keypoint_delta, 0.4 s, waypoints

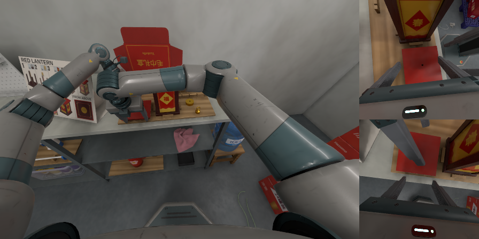R -217 449 403, -3 95 33, 99 -1 11, 90. L -239 431 529, 43 89 -12, 11 -19 -98, 128. Base. Camera 1349, 0 75 67, 100 0 0

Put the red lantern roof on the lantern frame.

R499514506499499503499500504 L503514502 B500500500
